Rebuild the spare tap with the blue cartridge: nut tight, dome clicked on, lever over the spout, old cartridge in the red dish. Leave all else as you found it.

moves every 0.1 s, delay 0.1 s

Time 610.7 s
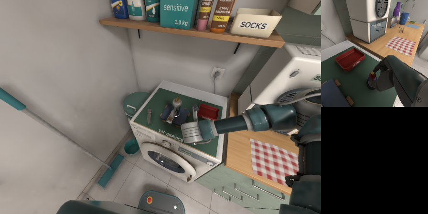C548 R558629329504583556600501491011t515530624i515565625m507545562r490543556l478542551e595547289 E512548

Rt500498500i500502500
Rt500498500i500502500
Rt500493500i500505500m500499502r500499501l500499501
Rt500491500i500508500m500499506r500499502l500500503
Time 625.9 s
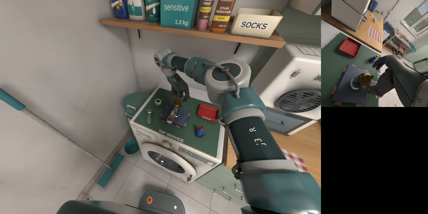C548 R526603364499600499578500437060t515510624i523584626m506584625r490540566l479539560e543542309 E512548

R499508499
R498517499e499518501
R498522499501500500500e501522502
R499522499e500522502
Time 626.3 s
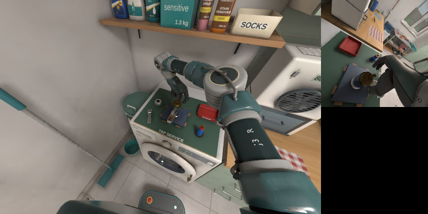C548 R526608364499600499578500437060t515510624i523584626m506584625r490540566l479539560e543545309 E512548

R499518499e498519501
R499513499
R499507499
hold
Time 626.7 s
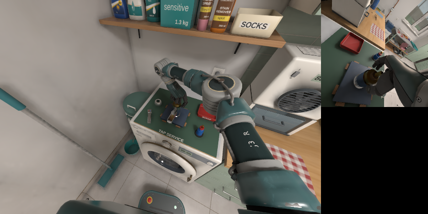C548 R526615365499600499578500437060t515510624i523584626m506584625r490540566l479539560e543552309 E512548

R499500498
Rt500503500i500498500m500497500
Rt500509500i500492500m500492500
Rt500512500i500489500m500488500
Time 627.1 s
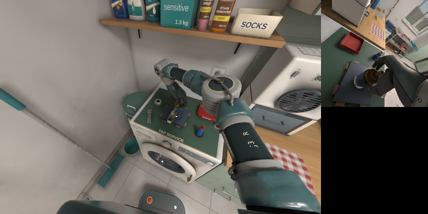C548 R526615365499600500578500437056t515511624i523583626m506582625r490540566l479539560e543552309 E512548

Rt500511500i500488500m500489500
Rt500502500i500500499m500500499
Rt501511498i500497499m500498499r500500498l500500498
Rt501521495i499493498m500493497r500500497
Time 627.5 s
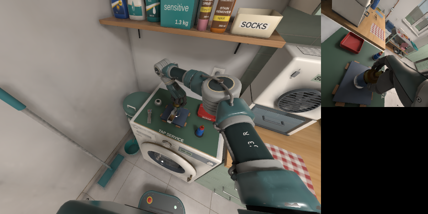C548 R526615365499600500578501437043t515517625i524576625m506575625r490540566l479539559e543552309 E512548

Rt502524494i499490498m500491497r500500497l501500497
Rt502526493i499486497m500487496r500500497
Rm500487497r500500497l501501498
Rr500500497l501501498
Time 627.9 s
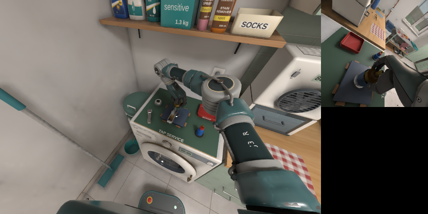C548 R526615365499600500578500437040t515520624i524575625m506574624r490540562l479539556e543552309 E512548

Ri498487498r500500497l500500498
Rl500500498
Rr500501497l500500498
hold
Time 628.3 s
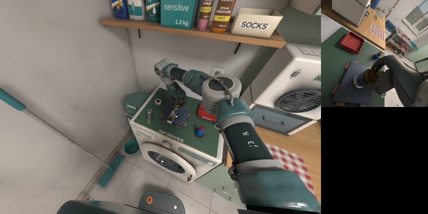C548 R526615365499600500578501437040t515519624i524574625m506573625r490540559l479540553e543552309 E512548

R500499499500498500500l500501498
R501499499500487500500e509503500
R501499499500474500500t502525494m500489497r499501499
R501499500501461500500
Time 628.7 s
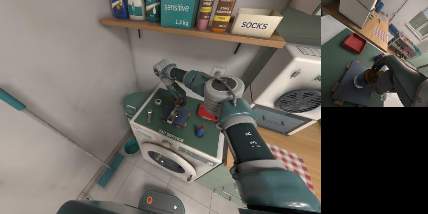C548 R526615365499600499586500448040t516519624i524574625m506573625r490541557l478541551e545553309 E512548

R501499500501450501500
R501499500500445501500t502523494i499489498m500490497r500502499l500501500
R500500500500444500500
R500500500501444500500t502523494i499490498
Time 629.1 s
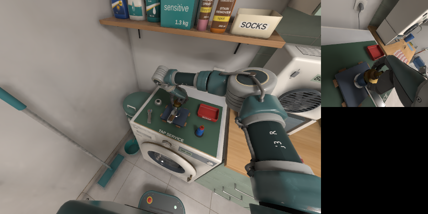C548 R526615365499600499598501519040t515519624i524574625m506573625r490543556l478542551e559546307 E512548

R500500500500444501500
R499500500500444501500t502525494i498489498
R499500500501444500500t502527493m500490497
R498500499501444500500i499488498
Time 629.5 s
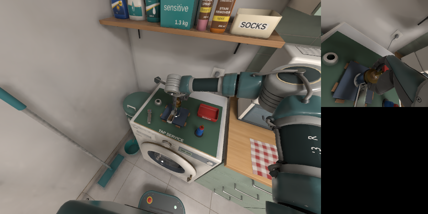C548 R526615365499600499552501585040t516519624i524574625m506573625r490543556l478542551e576540301 E512548

R498500499500445501500m500489497
R498500499500452501500
R498501499500460501500m500489497
R498501499500466501500t501521495i498490498m500491498
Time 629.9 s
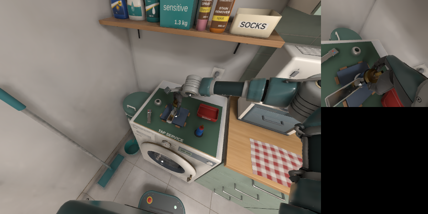C548 R525615365499600499479501598039t516519624i524574626m506573625r490543556l478542551e590540292 E512548

R498500499501489501500t500508499i499496499m500497499
R498501499500515500500t500499500i500501500m500501500
R498501499499537499500m500501500e489508510
R498500499499550500500t501499500i500502500m500501500
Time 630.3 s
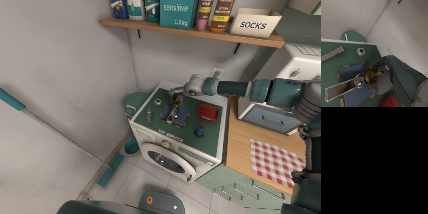C548 R525615366499600499477501597043t515518624i524576625m506575625r490543556l478542551e592540290 E512548

R499500499500555500500t501498500i500502500m500502500
R499499500500556499500t501495500i500505500m500504500r500499501l500500501
R499498500500557499500t500493500i500506500m500507500r500498503l501498503
R499499499500557499500t500495500i500504500m500505500r500496504l501497504
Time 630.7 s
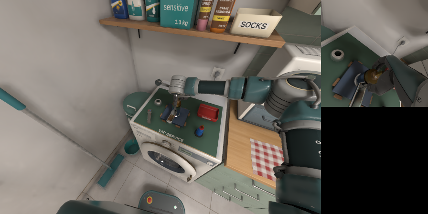C548 R526615366498600499554502584050t516514624i524580626m506579625r490543557l478542552e581543298 E512548

R499499499500556499500t499498500r500498506l500499504e454506519
R499499499499556499500t499504500i500497500m500498500r500499507l500499506
R499498499499556499500t500510500i500492500m500492500
R499500498499556499500t500504500i499498500m500499500e456515510
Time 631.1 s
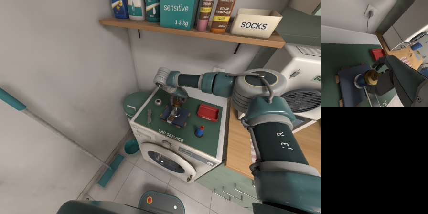C548 R526615365498600500599502516053t515513624i524580626m506581625r490540564l478539558e563546306 E512548

R499499498500555499500t501516498i499493499m500493499r500501499l501500499
R499499498500551499500t502529492i499486497m500487496r500500497l501500497
R499500498499523500500t504540485i498480495m500481494r500500497
R500500498500489500500t504538486r500500497l501500497
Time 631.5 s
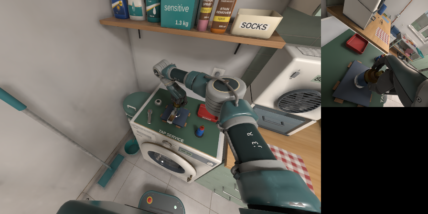C548 R526616365499600500583501444040t515521624i524575625m506576624r490540564l479539557e547553309 E512548

R501499498501464500500t504539485i497478494m499479493r500500497
R502499499501451500500i498478495m499480494r500500497l501501498
R502500499500445500500t503536487i498480496m500482495r500500497l500500498
R501500499500443500500t503532490i498484497m501485496l500500498
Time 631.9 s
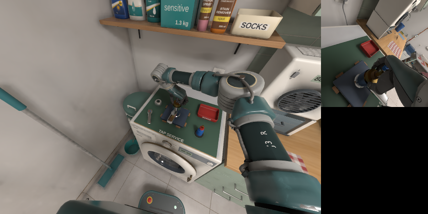C548 R526615365499600500600501496039t515521624i524574625m505574624r490540560l479540555e554549308 E512548

R501500500500443500500t502527492i498487497m501488497r500501497l500500498e542489487
R501501500500444500500t501522495i499489498m500490498l500501498
R500501500500444500500t501518496i499491498m500492498
R500501500501443501500t501517497i499493499m500494499r499501499l500501499
